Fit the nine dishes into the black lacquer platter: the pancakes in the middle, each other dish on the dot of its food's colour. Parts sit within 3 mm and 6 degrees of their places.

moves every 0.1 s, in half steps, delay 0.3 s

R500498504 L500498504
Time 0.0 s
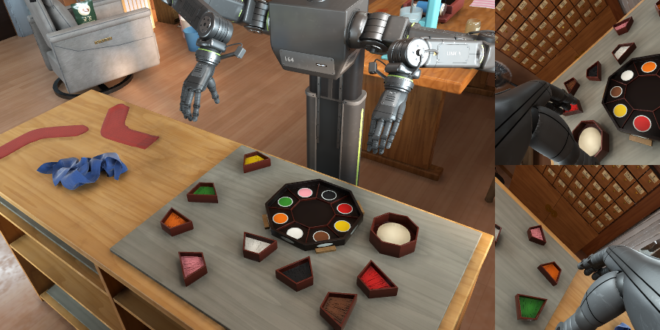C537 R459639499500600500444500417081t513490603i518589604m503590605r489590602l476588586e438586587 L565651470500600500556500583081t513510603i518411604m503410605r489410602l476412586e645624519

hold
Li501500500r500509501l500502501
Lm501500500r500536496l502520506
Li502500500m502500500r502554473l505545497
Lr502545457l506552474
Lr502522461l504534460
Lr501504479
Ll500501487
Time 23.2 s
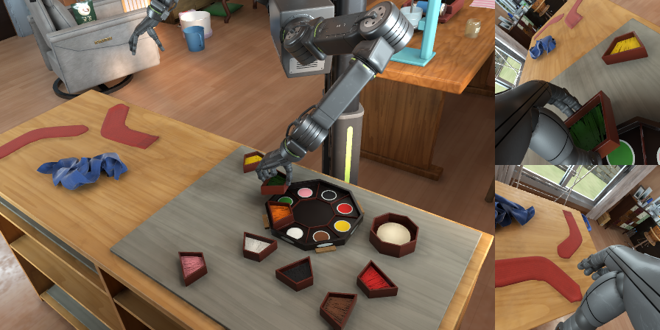C537 R399639610500600500401500489081t513490603i518589604m503590605r489590602l476588586e453586683 L503686480499600500588501453052t513494604i520429605m505429605r491465547l481465542e570596498

L502498500500502500500
Lt500482498r500499500
hold
hold
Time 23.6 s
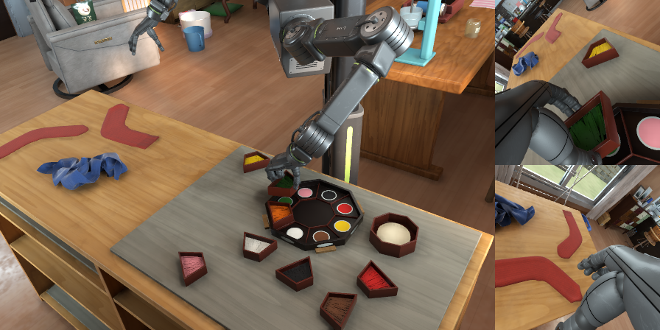C537 R398639611500600500401500489081t513490603i518589604m503590605r489590602l476588586e453586683 L507687478500600500580500440052t513494604i520429605m505429605r491465547l481465542e570597497

L504504502
L504512500502498500500
L504522500
L502528500
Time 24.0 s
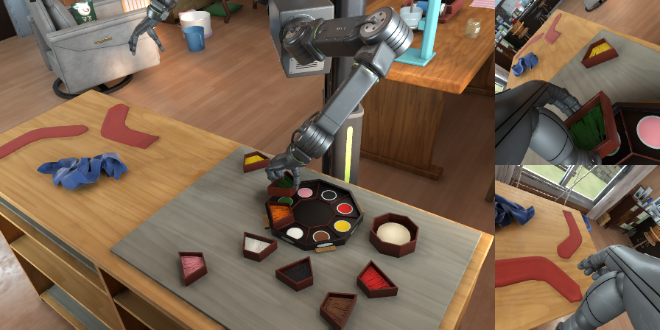C537 R398639611500600500401500489081t513490603i518589604m503590605r489590602l476588586e453586683 L507687478500600500580500439052t512493604i520429605m505429605r491464547l481465542e570597497

L502528502
L500524504
L500520504
L498516504
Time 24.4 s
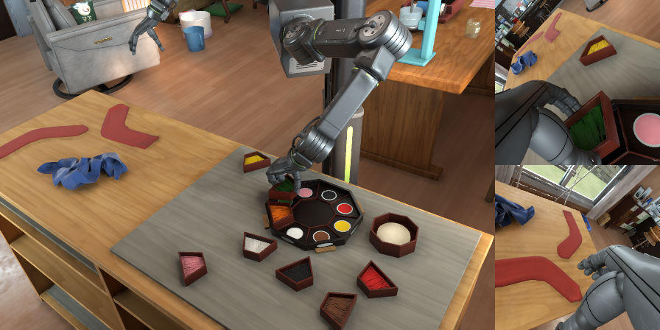C537 R398639611500600500401500489081t513490603i518589604m503590605r489590602l476588586e453586683 L508691478500600501580501440052t512493604i520429605m505429605r491464547l481465542e569599495

L500514504
L502512502t500486499i499507499m500507499
L502510502t500495500i500502500m500502500
L502508502t501500500i500499500m500499500
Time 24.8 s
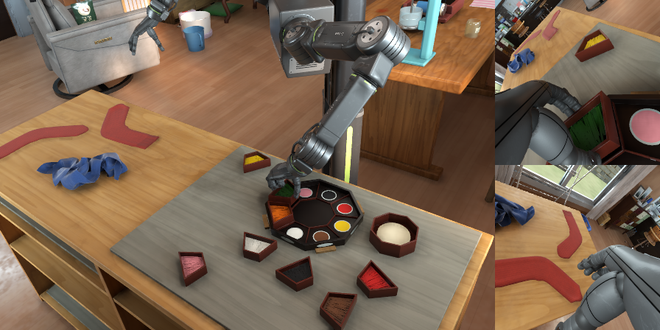C537 R398639611500600500401500489081t513490603i518589604m503590605r489590602l476588586e453586683 L507695478500600501580501440052t512494604i520429605m505429605r491464547l481465542e568602494

Lt501501500i500499500m500499500
Lt501502500i500498500m500498500
Lt500502500i500498500m500498500
Lt500506500i500494500m500494500r500501501l500501501
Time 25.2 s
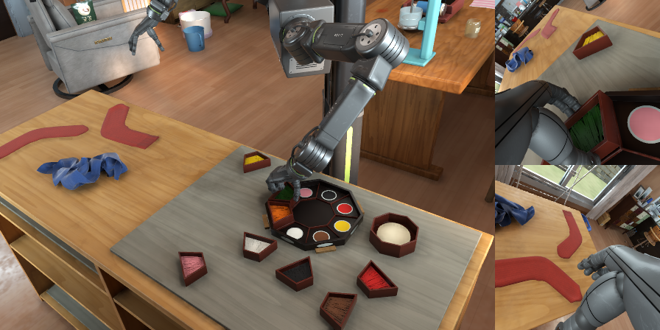C537 R398639611500600500401500489081t513490603i518589604m503590605r489590602l476588586e453586683 L507697478500600501580501440054t511495604i520428605m505428605r491464547l481465542e567603493

Lr500500503l501502502
Lt501504500r500501504l500501503
Lt501501500l501501505
Lt501494500i500505500m500505500r500502506l501501506
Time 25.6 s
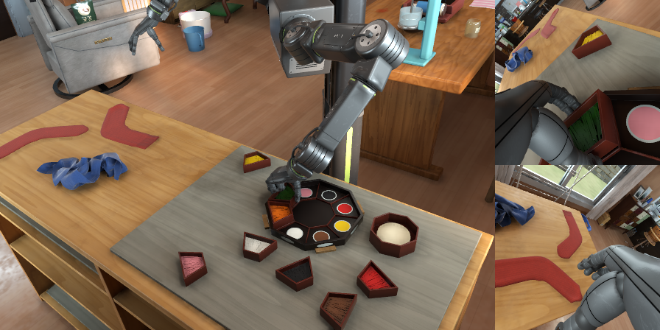C537 R398639611500600500401500489081t513490603i518589604m503590605r489590602l476588586e453586683 L507698478500600501580501440063t512499604i520424605m505423606r491464548l481465543e567603493

Lt500494500m500505500
Lt500494500i500505500m500505500
Lt500494500i500505500m500505500
Lt500494500i500505500m500505500
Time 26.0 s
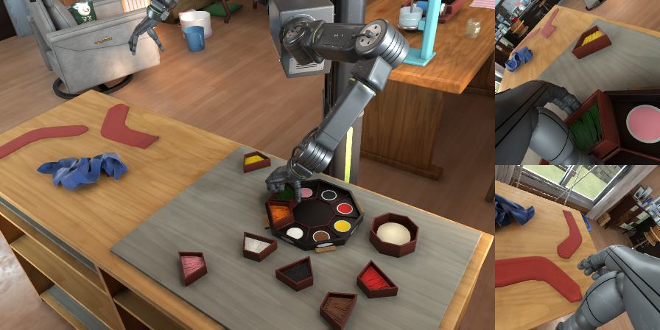C537 R398639611500600500401500489081t513490603i518589604m503590605r489590602l476588586e453586683 L507698478500600501580501440062t513498604i520424605m505423605r491466553l482467549e567603493

Lt500499500i500501500m500505500
Lt500494500i500502500m500502499
Lt500487500i500505500m500505499r500500498l500500498
Lt501480499i500508500m500507499
Lt501482499m500508499r500500497
Lt501482498i499509499m500509498l501500498
L500496500r500500498
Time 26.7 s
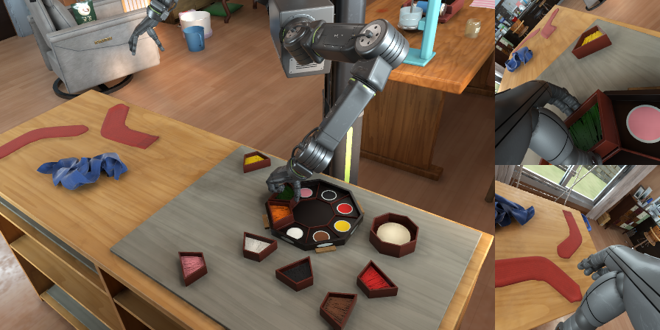C537 R398639611500600500401500489081t513490603i518589604m503590605r489590602l476588586e453586683 L507698478500600501580501440054t513494604i520428605m505428605r491466555l482467550e567603493

L498494500m500509499r500500498l501500498
L498496498r500500498l500500498
Lt500491500i500504500m500504500r500500499l500500499
L500500500t499500500i500500501m500500499r500500501l500500501
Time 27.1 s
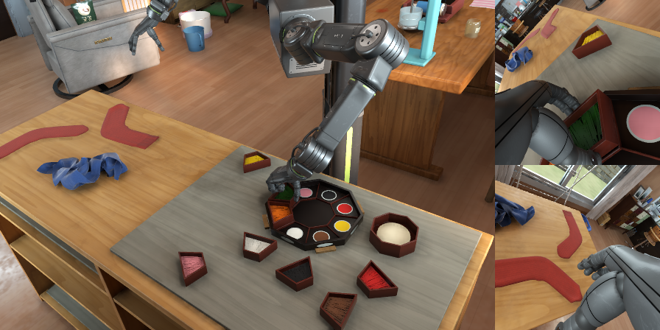C537 R398639611500600500401500489081t513490603i518589604m503590605r489590602l476588586e453586683 L507697478500600501580501440052t513493605i520429605m505428605r492466552l483467547e567603493

Lt500501500i500499500m500499500
L502500502t500501500i500498500m500498500
Lt500502500i500498500m500498500
Lt500502500i500497500m500497500
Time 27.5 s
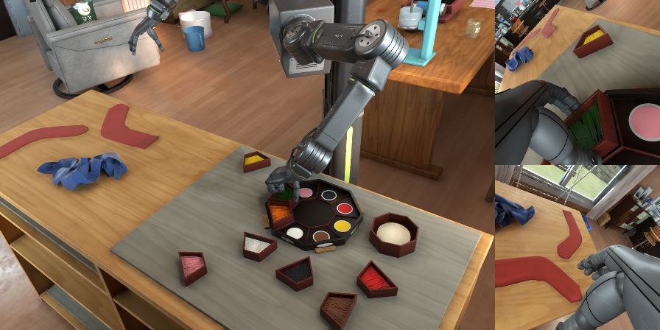C537 R398639611500600500401500489081t513490603i518589604m503590605r489590602l476588586e453586683 L507697478500600501580501440055t513495605i520428606m505427605r492467551l482467546e567603493

Lt500505500i500494500m500495500r500500501l500500501
Li500495500r500500502
Ll500500501
Lr500500502l500500501
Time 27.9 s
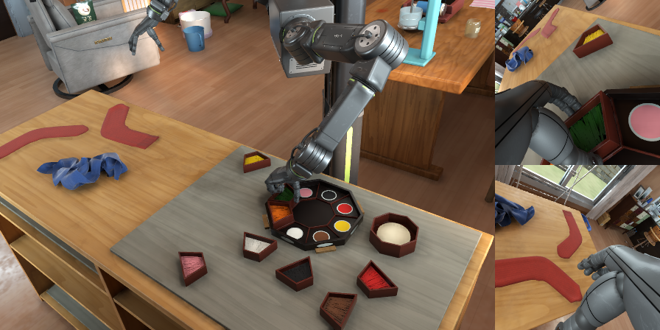C537 R398639611500600500401500489081t513490603i518589604m503590605r489590602l476588586e453586683 L507698478500600501580501440059t513497605i520425605m505425605r492467552l482467547e567603493

L502490502l500500502
L502478502e510496508
L500464502r500500501
L498454500
L490448490500494500500
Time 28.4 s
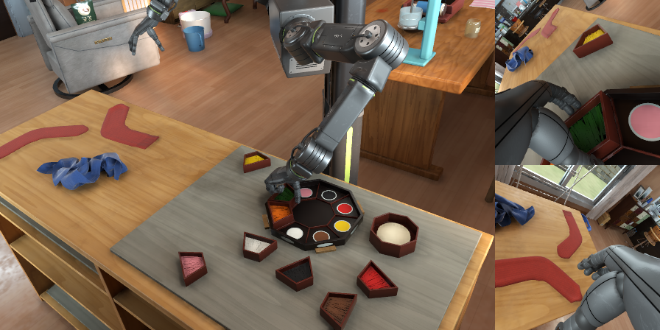C537 R398639611500600500401500489081t513490603i518589604m503590605r489590602l476588586e453586683 L507697478500600501580501440067t513500605i520420605m505421605r492467554l482467549e567603493

L475448479500488500500
L450460454500476500500
L425472433500466500500
L406486414500456500500
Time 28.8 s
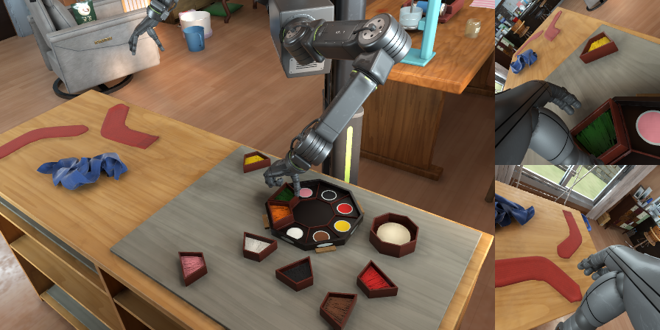C537 R398639611500600500401500489081t513490603i518589604m503590605r489590602l476588586e453586683 L506690477500600501581500441067t513501605i520420605m505421605r492467555l482467550e569600495

L393494405498452502500
L389498401498448502500e424538458
L387498401498448502500
L387500401496446500500
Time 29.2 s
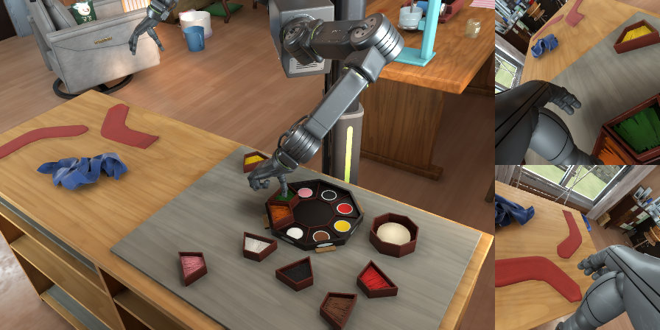C537 R398639611500600500401500489081t513490603i518589604m503590605r489590602l476588586e453586682 L495685466501600502590500456067t513501605i520420605m505421605r492467555l482467550e562600491

L387502399496448500500
L385506399496448502500
L389512401496450502500
L402516413496452502500
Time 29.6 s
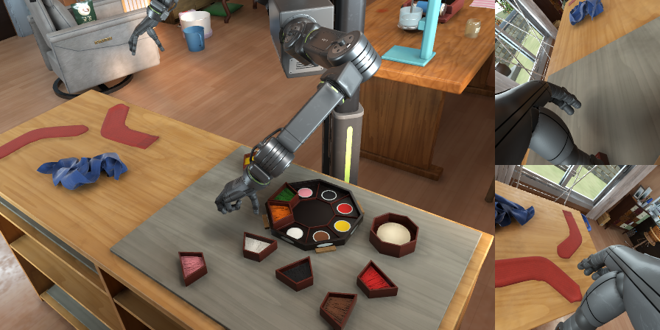C537 R398639611500600500401500489081t513490603i518589604m503590605r489590602l476588586e453586683 L475684448501600502599500485067t513501605i520420605m505421605r492467555l482467550e548606484

L422520426498458502500
L448518448498470502500
L471514471498482500500
L487508489
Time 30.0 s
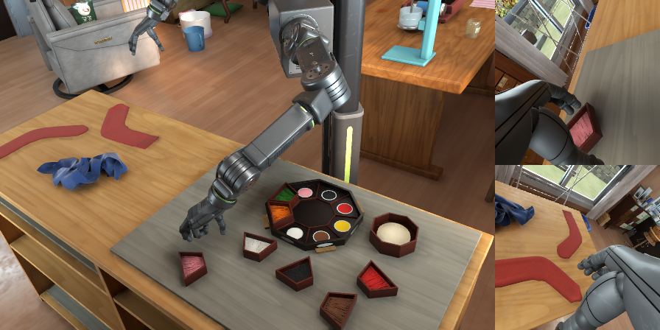C537 R398639611500600500401500490081t513490603i518589604m503590605r489590602l476588586e453586683 L456686431500600501599499515067t513501605i520420605m505421605r492467555l482467550e532622480

hold
hold
hold
L500512504
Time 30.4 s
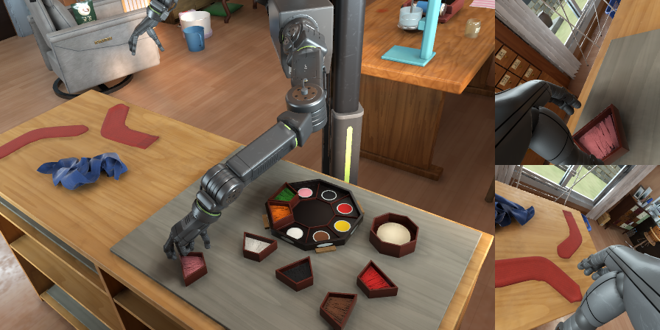C537 R398639610500600500401500489081t513490603i518589604m503590605r489590602l476588586e453586683 L449689424500600501596500528067t513501605i520420605m505421605r492467555l482467550e523633480

L500528504
L500542504
L502546504498500500500t500498500i500502500m500503500
L502540504t500496500i500505500m500505500
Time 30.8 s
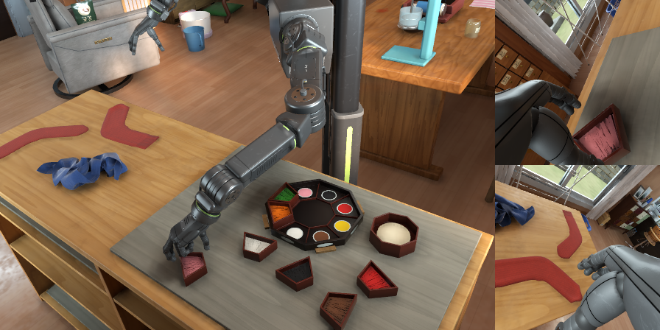C537 R398639611500600500401500489081t513490603i518589604m503590605r489590602l476588586e453586683 L448690423500600500596500528067t513501605i520420605m505421605r492467555l482467550e522633481

L502528504t500495500m500505500
L502514504t500496500i500505500m500505500
L502506504t500496500i500505500m500505500
Lt500496500i500505500m500505500
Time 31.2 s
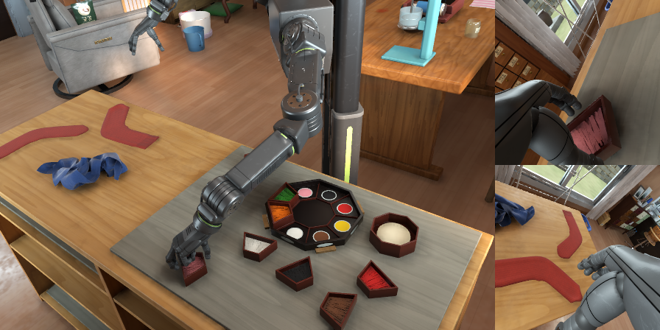C537 R398639611500600500401500489081t513490603i518589604m503590605r489590602l476588586e453586683 L448698423500600500596500528062t513498605i520424605m505425605r492467555l482467550e520637481

Lt500501500i500505500m500501500
Lt500497500i500501500m500501500
L502496502t500490500i500503500m500504499r500499499l500500499
L502486502t501482499i499505500m500507499r500500497l501500498
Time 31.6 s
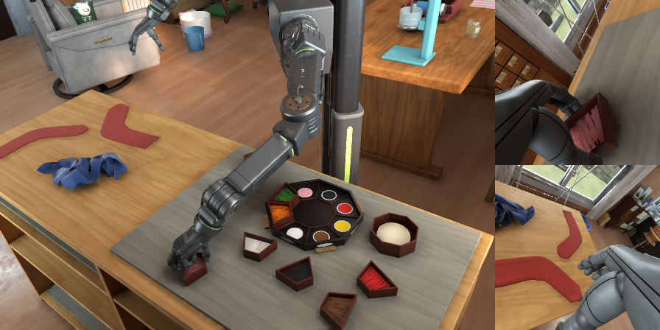C537 R398639611500600500401500489081t513490603i518589604m503590605r489590602l476588586e453586683 L448700424500600500596500528055t513496605i520428605m505429605r492467555l482467550e520638482

L502474504t501481499i499507500m500508499
L502456504i499509499m500509498r500500498l501499498
L506444506500502502500m500510498r500500498l501500498
L517436513500508502500r500500498
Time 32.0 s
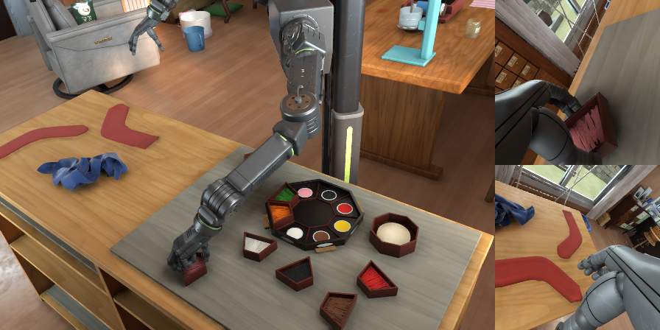C537 R398639610500600500401500489081t513490603i518589604m503590605r489590602l476588586e453586683 L448699423500600500596500528053t513494605i520429605m505429605r492466554l482467549e520638482

L531440527500520500500r500500498l500500498
L558452549500538500500
L584466572500554500500r500500498l500500498e574398498
L606480591500568500500
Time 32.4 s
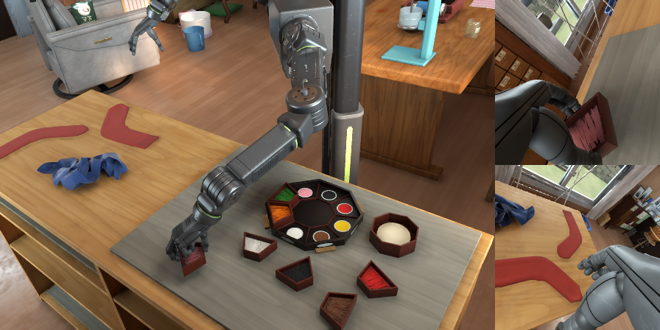C537 R398639611500600500401500489081t513490603i518589604m503590605r489590602l476588586e453586683 L449690425500600500597500526052t513494605i520429605m506429605r492466551l483467547e523633480

L621490600502576500500
L627496602504580500500r500499498l500499499
L627498604504582500500
L625498604504584500500
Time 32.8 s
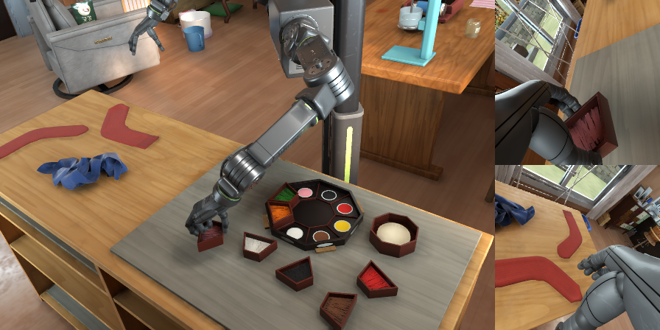C537 R398639611500600500401500489081t513490603i518589604m503590605r489590602l476588586e453586683 L463685437500600498600500493052t513494605i520429605m506429605r492467549l482467545e535616480

L625498606502584500500e561462525
L625498606502584500500
L627500606502584498500i500508500m499509499r499499499l500499499
L627504604502584498500
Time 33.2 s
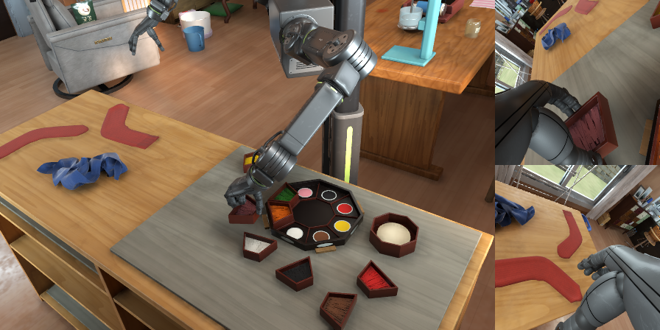C537 R398639610500600500401500489081t513490603i518589604m503590605r489590602l476588586e453586683 L484685455499600499585500447052t513494605i520429605m506429605r492466548l482466544e548604484

L623506602502582498500
L609508593502574498500
L592508578502562498500e527476525
L565508553502542498500
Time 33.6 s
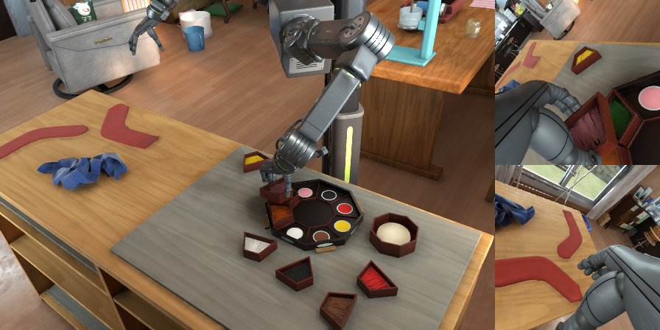C537 R398639611500600500401500489081t513490603i518589604m503590605r489590602l476588586e453586683 L506685473499600499549499413052t513494605i520429605m505429605r491465547l482465543e558597490

L540506532502526498500
L519504515
hold
hold
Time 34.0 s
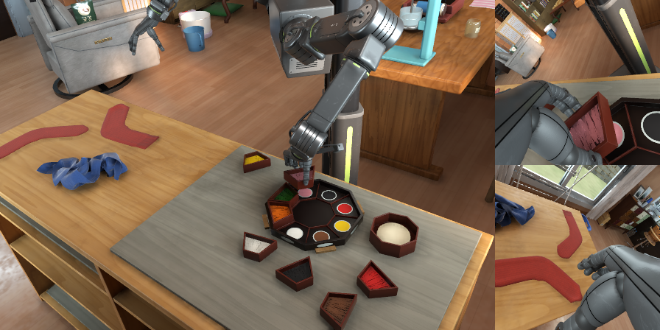C537 R398639611500600500401500489081t513490603i518589604m503590605r489590602l476588586e453586683 L520687486499600499517500402052t513494605i520429605m505429605r491465547l482465543e563592495

hold
hold
L502504502500500502500
L502512500
L502524500498502502500
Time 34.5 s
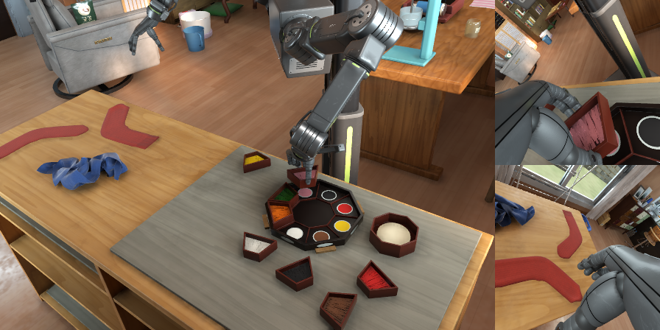C537 R398639611500600500401500489081t513490603i518589604m503590605r489590602l476588586e453586682 L521687487500600500514500401052t513494605i520429605m505429605r491465547l482465543e563592495

L502532500
L502530502
L502526504
L502520506
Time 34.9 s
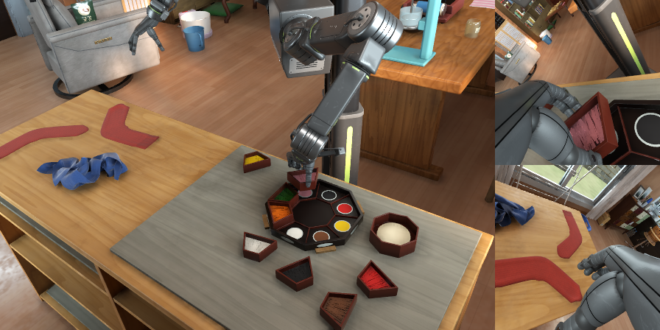C537 R398639611500600500401500489081t513490603i518589604m503590605r489590602l476588586e453586683 L521690486499600500513500401052t513494605i520429605m505429605r491465547l482465543e563593494

L502516506
L502514506
L502512504t500487499i499507500m500507499r500499500
L502510502t500495500i500502500m500502500
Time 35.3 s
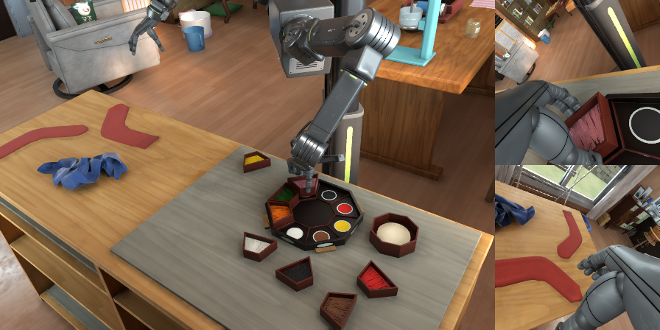C537 R398639611500600500401500489081t513490603i518589604m503590605r489590602l476588586e453586683 L522695487499600499513500401052t513494605i520429605m505429605r491465547l482465543e561595492

L502508502t500501500i500499500m500499500r500501500
Lt500501500i500498500m500498500r500501500
Lt500502500i500498500m500498500
Lt500502500i500497500m500498500
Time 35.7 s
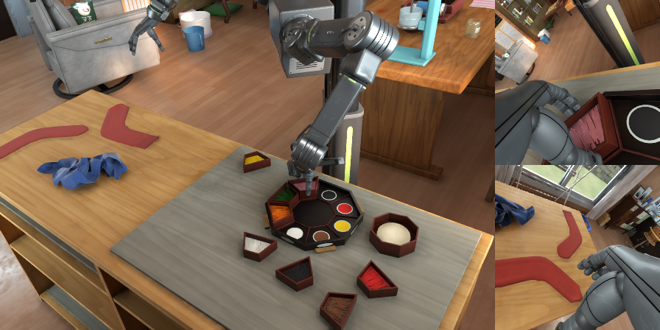C537 R398639611500600500401500489081t513490603i518589604m503590605r489590602l476588586e453586683 L522697487499600499513500401054t513495605i520429606m505429605r491464547l482465543e560597491

Lt500505500i500494500m500494500r500500501l500500501
Lm500494500r500500503
Lt500503500i500496500r500499504l500502504
Lr500501505l500501503
L502492502r500500503l501501505
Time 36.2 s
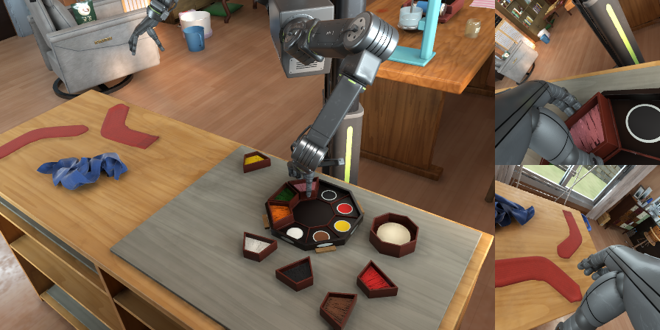C537 R398639611500600500401500489081t513490603i518589604m503590605r489590602l476588586e453586683 L522698487499600499513500401063t513499605i520423606m505424605r491465548l482465543e560597491

L502482502l501501503
L502468502r500500502
L500456504l500500501
L493450512500498500500l500500501e517478519
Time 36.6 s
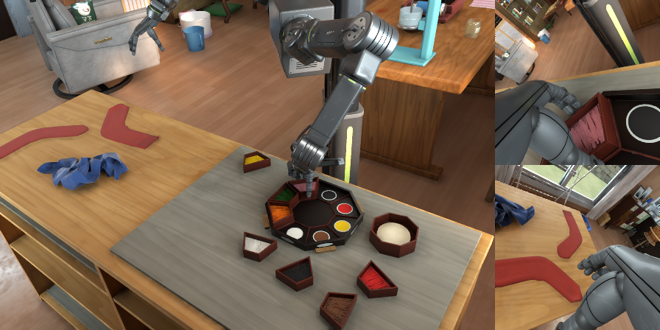C537 R398639611500600500401500489081t513490603i518589604m503590605r489590602l476588586e453586683 L522697487499600499513500401068t512501605i520421606m505421605r491466553l482467548e560597491

L483448525500496500500r500500502
L460456548500492500500
L439468573502490500500
L418482596502486500500
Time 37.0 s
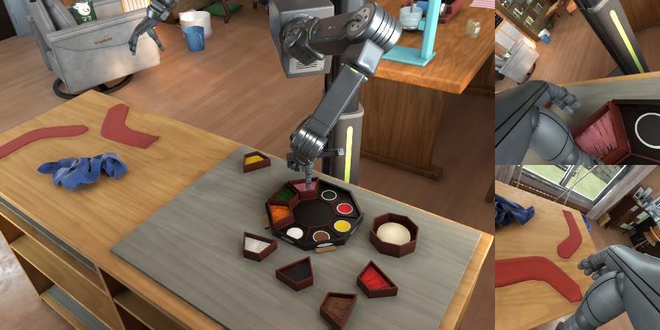C537 R398639611500600500401500489081t513490603i518589604m503590605r489590602l476588586e453586683 L521690488499600499513499401068t512501605i520421606m505421605r492466554l482467550e562593494

L405494611502484500500
L400502619502480502500e457514472
L398510621502480502500e442526463
L407514613502482502500e434534459
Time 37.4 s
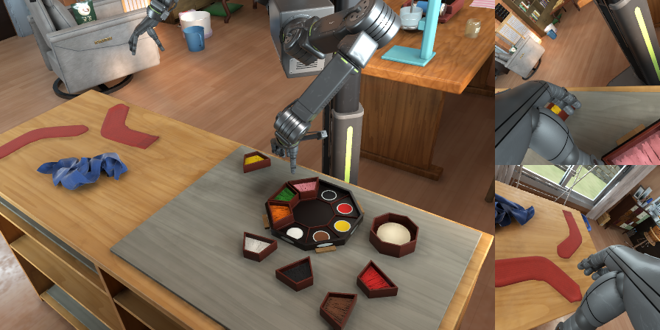C537 R398639611500600500401500489081t513490603i518589604m503590605r489590602l476588586e453586682 L509685500500600499520499402068t513501605i520421606m505421605r492466556l482467550e561590495

L421518598502484502500
L441516573
L464514546502492504500
L483508525
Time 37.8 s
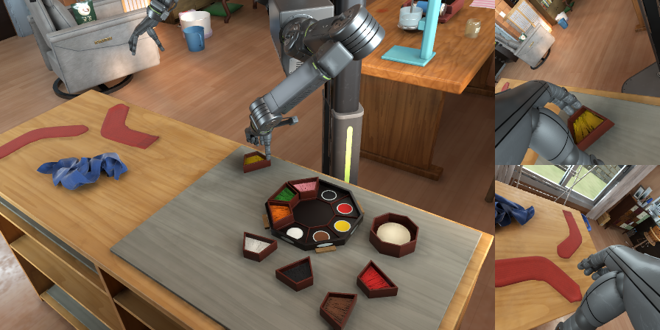C537 R398639611500600500401500489081t513490603i518589604m503590605r489590602l476588586e453586682 L492687519501600499530499405068t513501605i520421606m505421605r492466556l482467550e552593490

hold
hold
hold
hold
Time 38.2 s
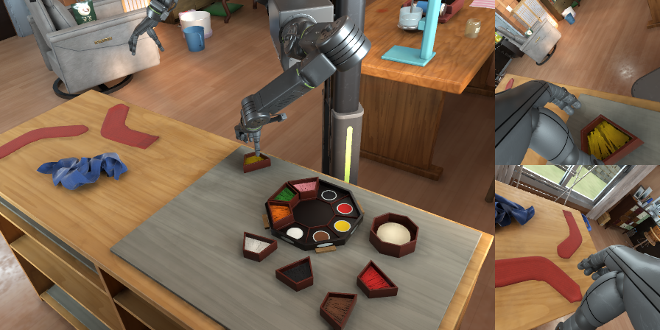C537 R398639611500600500401500489081t513490603i518589604m503590605r489590602l476588586e453586682 L485689527500600500534500406068t513501605i520421606m505421605r492466556l482467550e544597486

hold
hold
L500500502
L500500500
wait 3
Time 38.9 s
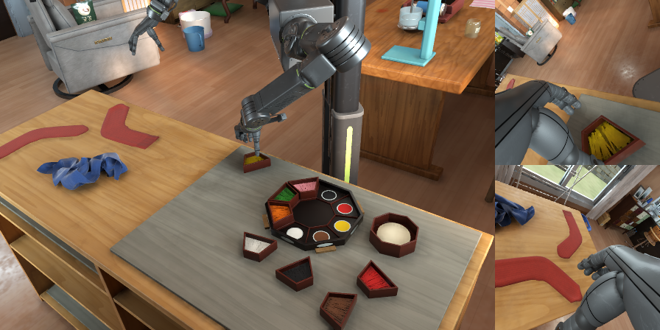C537 R398639611500600500401500489081t513490603i518589604m503590605r489590602l476588586e453586682 L485689527499600500535501406068t513501605i520421606m505421605r492466556l482467550e544597485

L502514502
L502528502
L502542502
L502546502498500498500t500498500i500502500m500503500
L502540502t500496500i500504500m500505500
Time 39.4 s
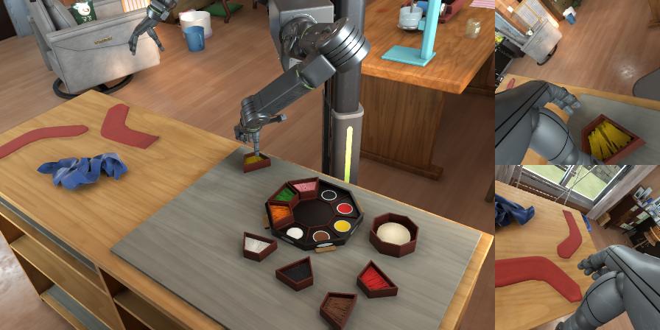C537 R398639611500600500401500489081t513490603i518589604m503590605r489590602l476588586e453586682 L485690527499600500535501406068t513501605i520421606m505421605r492466556l482467550e544598485

L502530502t500496500
L504516502t500496500i500504500m500505500
Lt500496500i500504500m500505500
Lt500496500i500504500m500505500
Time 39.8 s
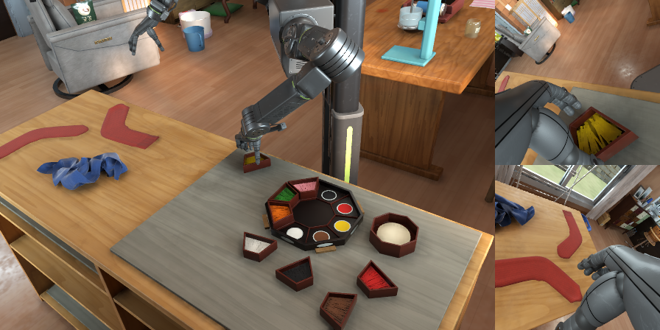C537 R398639610500600500401500489081t513490603i518589604m503590605r489590602l476588586e453586682 L485698527500600500535500406064t513499605i520423606m505423605r492466556l482467550e540603483

Lt500496500i500504500m500502500
Lt500501500i500504500m500499500
L500496502t500499500i500499500m500501500
L500488502t500492500i500502500m500505499r500500499
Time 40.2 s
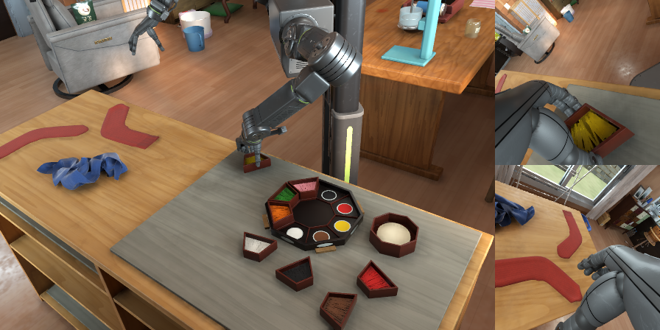C537 R398639611500600500401500489081t513490603i518589604m503590605r489590602l476588586e453586683 L485700527500600500535500406055t513496605i520428606m505428606r492466556l482467550e539604483

L502476502t501485500i499505500m500508499r500500497l501500498
L502460502t501482499i499508500m500509499
L504446500
L512438489500498500500i500508499m500509498r500500498l501500498
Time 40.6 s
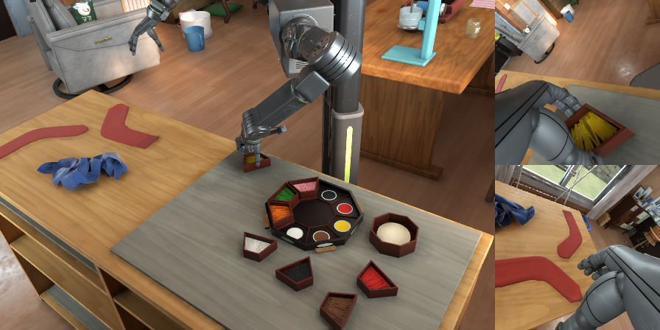C537 R398639610500600500401500489081t513490603i518589604m503590605r489590602l476588586e453586682 L485699527500600500535500406054t513495605i520428606m505429605r492466555l482467550e539604483

L523440473500494500500r500500498
L543454446502488500500r500500498l500500498
L562468419500482500500r500500498l500500498e584466542
L579482396500478500500
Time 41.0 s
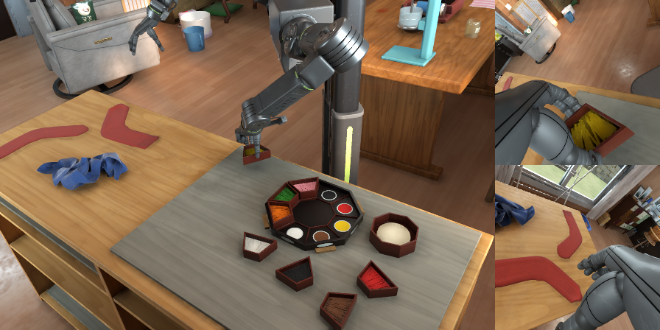C537 R398639611500600500401500489081t513490603i518589604m503590605r489590602l476588586e453586683 L486690526500600499535499406052t513494605i520429605m505429605r492466552l483467547e543598485

L589492386500474500500r500500498l500500498
L592498379500474500500
L592500377500474500500
L592500377498474498500t500483499r500499498l500499499e547508526
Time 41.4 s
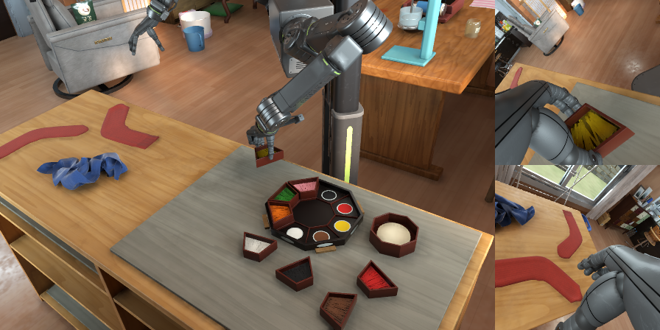C537 R398639611500600500401500489081t513490603i518589604m503590605r489590602l476588586e453586682 L497685511500600500545500411052t513494605i520429605m505429605r492466550l482467545e557591492

L594500377498472498500
L594500377498472498500
L594500377498472498500
L594502377498474498500
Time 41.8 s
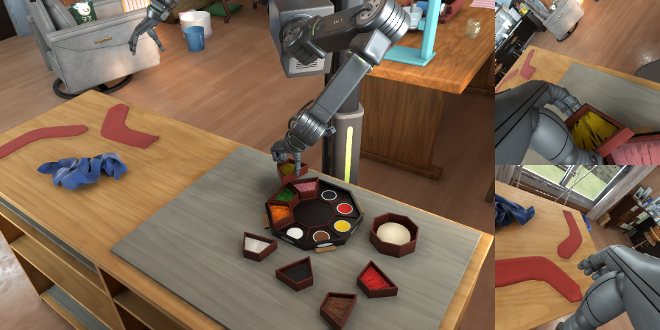C537 R398639611500600500401500489081t513490603i518589604m503590605r489590602l476588586e453586682 L513685490499600501559501419052t513494605i520429605m505429605r492466548l482467544e568590499

L592506379498474498500e503542482
L581510392498476498500e497546476
L568510409498480496500e493544476
L547508440498488496500
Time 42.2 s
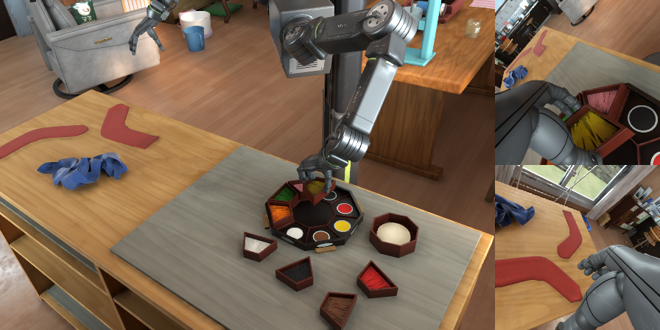C537 R398639611500600500401500489081t513490603i518589604m503590605r489590602l476588586e453586682 L529685469499600501572501430052t513494605i520429605m505429605r492465548l482466543e572594500

L528506465498492498500
hold
L506500496
hold
